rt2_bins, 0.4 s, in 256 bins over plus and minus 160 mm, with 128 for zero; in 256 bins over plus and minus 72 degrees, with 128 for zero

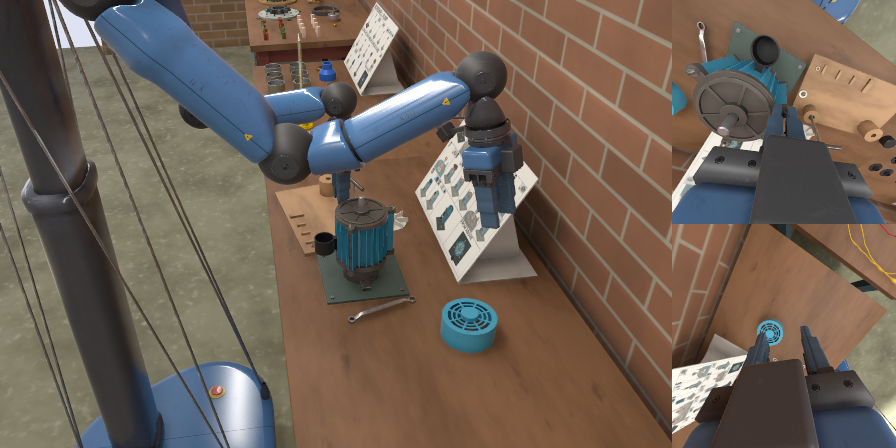R 652 -334 366, 17 -19 -97, -74 -67 0, 46. L 451 64 194, 0 0 -100, -31 95 0, 8. Base. Camera 284 -1138 906, 11 83 -55, 99 -14 -2

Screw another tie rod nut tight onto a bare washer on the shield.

0 128 128 128 128 128 128 129 128 128 128 128 128 83 191 128 128 128
